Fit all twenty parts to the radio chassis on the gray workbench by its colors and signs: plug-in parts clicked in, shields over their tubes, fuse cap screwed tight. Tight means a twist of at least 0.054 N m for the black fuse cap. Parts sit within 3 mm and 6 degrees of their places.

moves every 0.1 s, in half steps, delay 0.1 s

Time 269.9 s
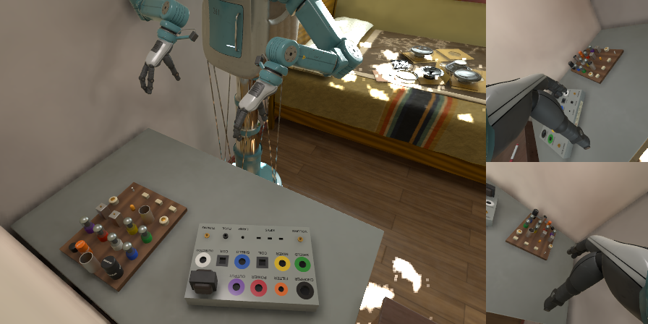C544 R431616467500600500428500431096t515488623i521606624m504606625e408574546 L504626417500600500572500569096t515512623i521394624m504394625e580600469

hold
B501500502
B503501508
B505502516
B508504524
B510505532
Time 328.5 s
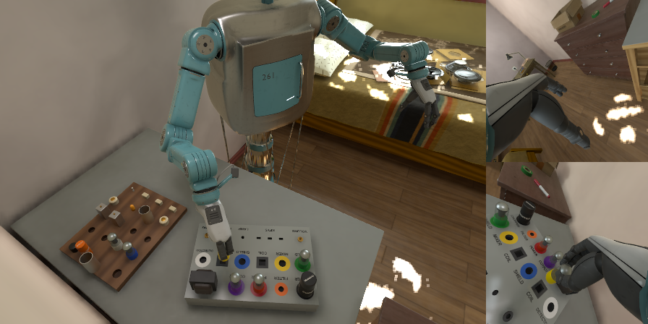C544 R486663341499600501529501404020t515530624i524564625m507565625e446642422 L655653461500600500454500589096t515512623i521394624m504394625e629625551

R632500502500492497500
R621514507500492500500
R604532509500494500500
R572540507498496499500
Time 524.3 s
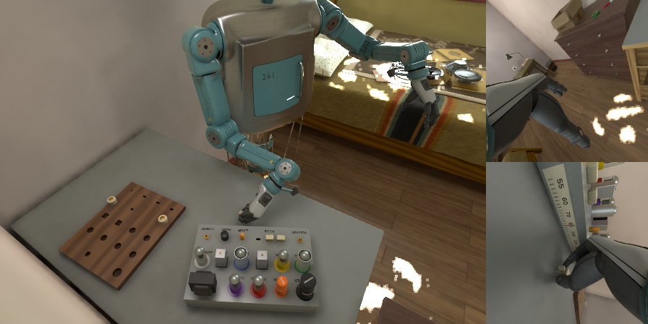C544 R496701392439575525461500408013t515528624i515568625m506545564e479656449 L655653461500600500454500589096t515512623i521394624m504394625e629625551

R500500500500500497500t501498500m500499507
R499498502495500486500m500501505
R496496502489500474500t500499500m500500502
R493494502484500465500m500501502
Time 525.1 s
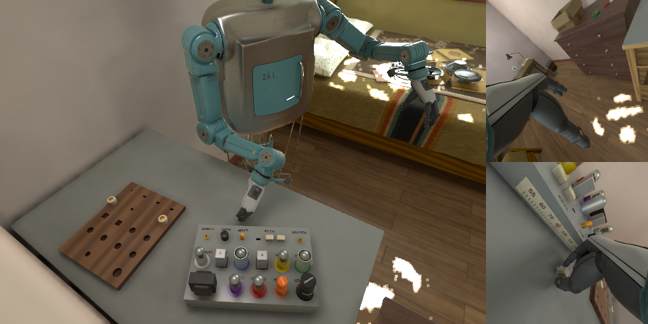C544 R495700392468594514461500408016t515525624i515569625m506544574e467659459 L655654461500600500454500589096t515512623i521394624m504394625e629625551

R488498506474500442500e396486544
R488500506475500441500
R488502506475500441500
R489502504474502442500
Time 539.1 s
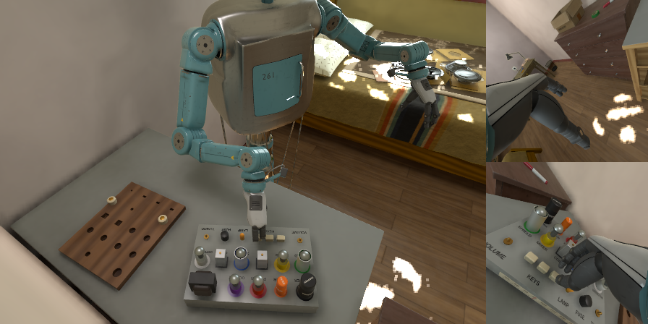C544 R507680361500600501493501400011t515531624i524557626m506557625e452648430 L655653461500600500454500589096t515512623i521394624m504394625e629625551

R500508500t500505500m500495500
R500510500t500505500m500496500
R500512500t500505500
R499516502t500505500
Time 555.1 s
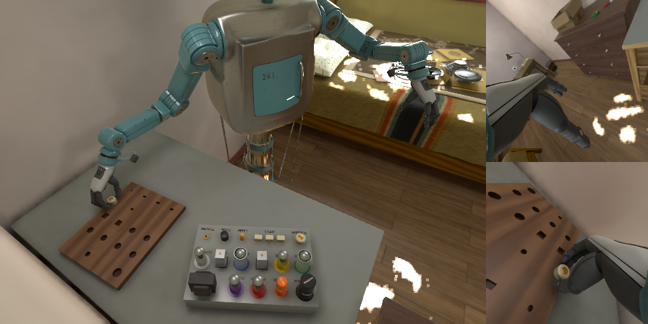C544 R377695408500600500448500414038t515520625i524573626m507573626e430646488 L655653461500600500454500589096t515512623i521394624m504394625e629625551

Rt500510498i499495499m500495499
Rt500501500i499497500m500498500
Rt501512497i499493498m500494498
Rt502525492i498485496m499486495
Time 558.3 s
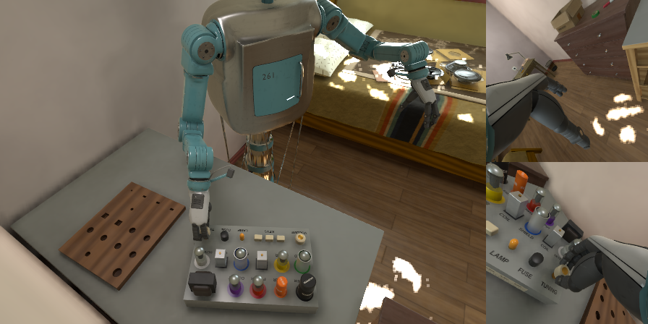C544 R467681365500600501485501401021t515528624i524564626m506565625e449656454 L655654461500600500454500589096t515512623i521394624m504394625e629625551

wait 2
R500508500498500499500
R500516500
R500516500
R500512500
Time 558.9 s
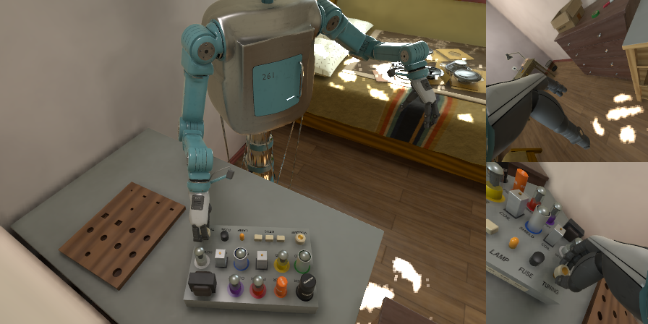C544 R467683365501600500485500401021t515528624i524564626m506565625e449656455 L655654461500600500454500589096t515512623i521394624m504394625e629625551

R498508499
hold
R500500500
hold
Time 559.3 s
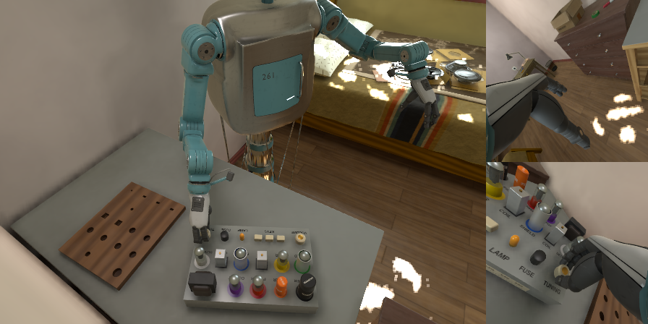C544 R467685364501600500485500401021t515528624i524564626m506565625e449656455 L655653461500600500454500589096t515512623i521394624m504394625e629625551

hold
R500504500
R500512500
R500520503
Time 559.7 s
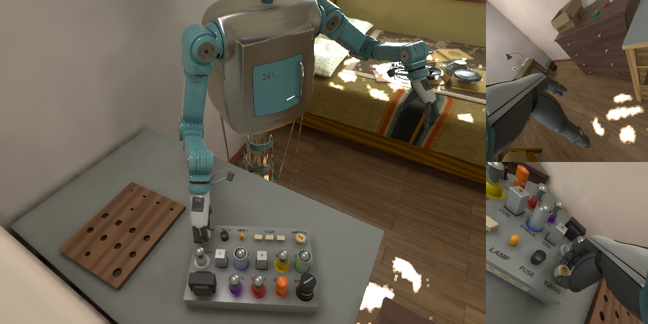C544 R467685364501600500485500401021t515528624i524564626m506565625e449656456 L655653461500600500454500589096t515512623i521394624m504394625e629625551

R500526503
R499532504t502526491m500488495
R500536507
R500534507t504527490m500488495
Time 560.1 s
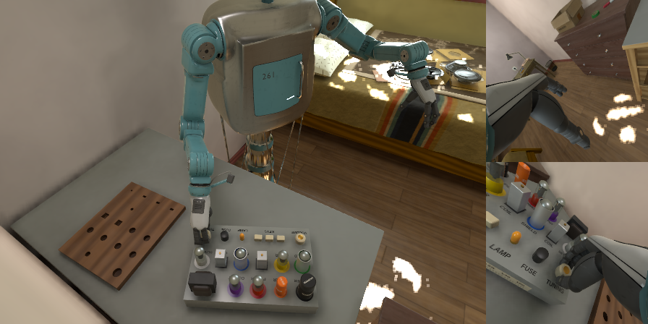C544 R467688365500600498485498401020t514529624i524564626m506563624e450657457 L655653462500600500454500589096t515512623i521394624m504394625e629625551

Rt504528490i497485495
hold
Rt505529489m500487495
hold
R501522506t502515496i499492498m500493498
R500506503t499500500i500499500m500499500
R500498500t500499500i500501500m500501500
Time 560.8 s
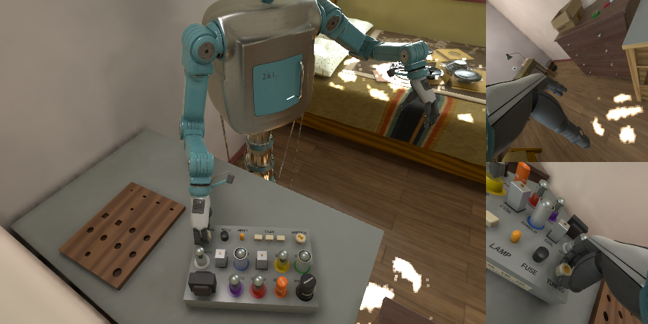C544 R467688365501600498485498401020t514529624i524564626m506564624e450657457 L655654462500600500454500589096t515512623i521394624m504394625e629625551

R501496498t500498500i500501500m500501500
Rt500499500i500502500m500502500
R500496500t500498500i500502500m500502500
R500484500t501492500i499509499m500510500
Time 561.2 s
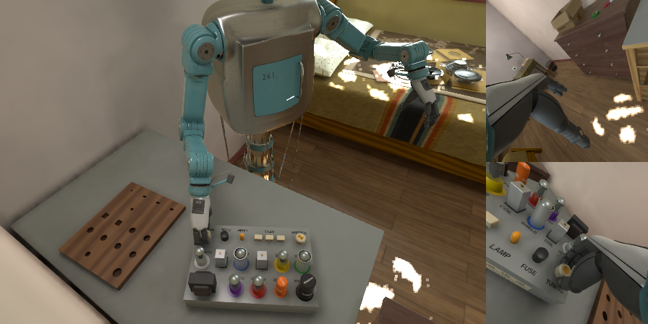C544 R467687365500600500485500401025t513526624i524567626m506566624e450657456 L655653461500600500454500589096t515512623i521394624m504394625e629625551

R500466500t501490500i499510499m500514500
R500438500t501492500m500511500
R500408500i500503500m500503500
R502392501t501499500
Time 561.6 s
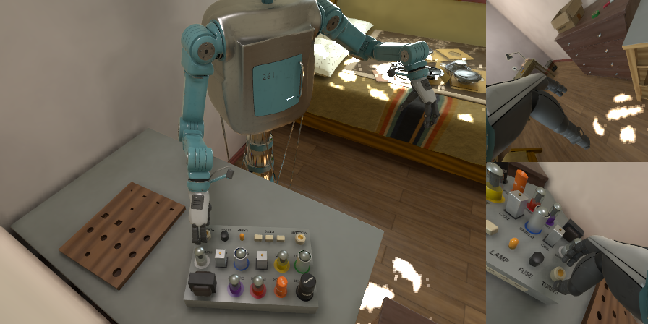C544 R467680365501600500485500401045t514518624i523576625m506579625e449656454 L655653461500600500454500589096t515512623i521394624m504394625e629625551

R504390505
R513408523
R528436546
R533464555
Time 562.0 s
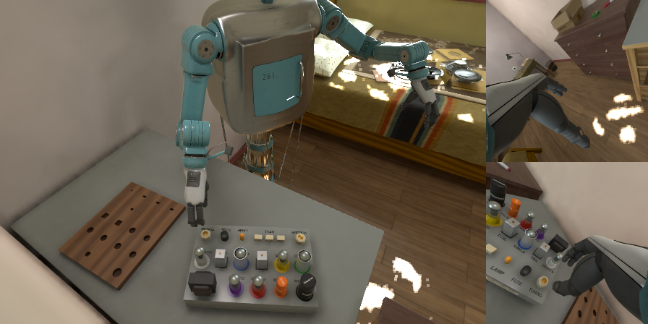C544 R468658366501600499485500401045t515517624i523577625m506578625e449654444 L655653461500600500454500589096t515512623i521394624m504394625e629625551

R527482543
R516494525
R507500510
hold
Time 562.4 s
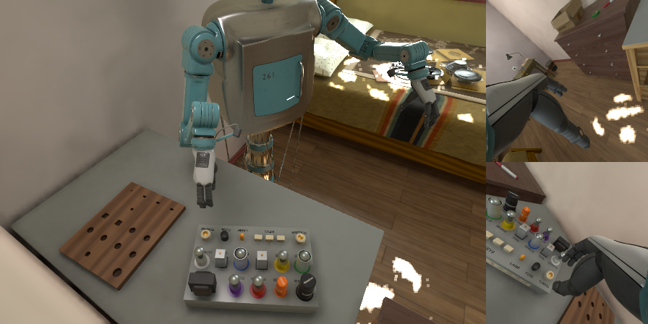C544 R474653375500600499485500401045t515517624i523577625m506577625e452655445 L655653461500600500454500589096t515512623i521394624m504394625e629625551

hold
R500500500
hold
hold
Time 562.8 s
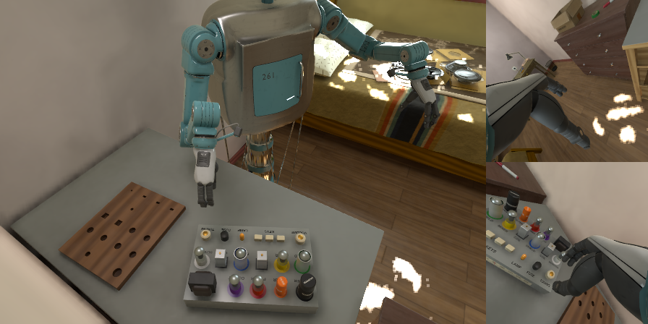C544 R474653376500600500485500401045t515517624i523577625m506577625e452655446 L655653461500600500454500589096t515512623i521394624m504394625e629625551

hold
hold
hold
hold
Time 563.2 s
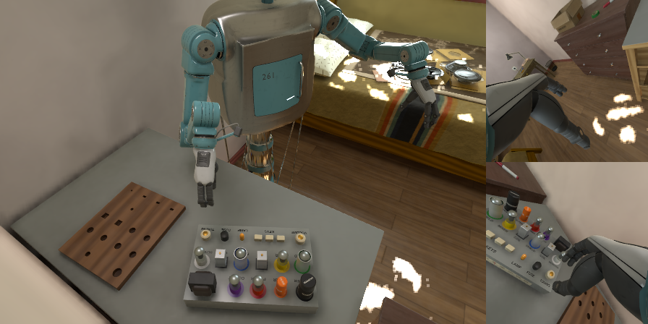C544 R474653376500600500485500401045t515517624i523577625m506577625e452655446 L655653461500600500454500589096t515512623i521394624m504394625e629625551

done
